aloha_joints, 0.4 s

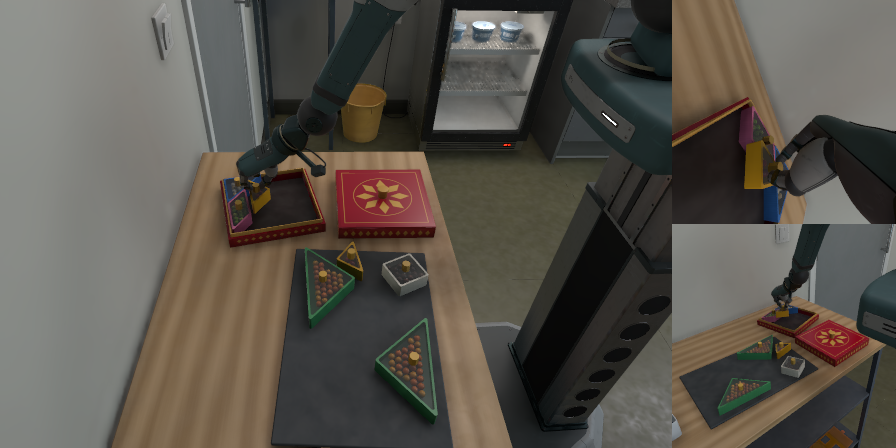R joints 13 76 78 -20 -33, 710 -154 918, 14 -37 -92, 97 23 6, 4, tips 15 33 124, 16 59 126, 7 45 64. Torso joints 880. Base. Camera 604 692 1564, -6 -74 -67, -100 7 2
[0.225, 1.322, 1.369, -0.345, -0.582, 0.04, 0.015, 0.033, 0.124, 0.016, 0.059, 0.126, 0.007, 0.045, 0.064, 0.880, 0.000, 0.000, 0.000]

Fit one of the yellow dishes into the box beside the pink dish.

[0.225, 1.390, 1.298, -0.347, -0.579, 0.00, 0.016, 0.039, 0.122, 0.017, 0.052, 0.123, 0.007, 0.045, 0.064, 0.880, 0.000, 0.000, 0.000]
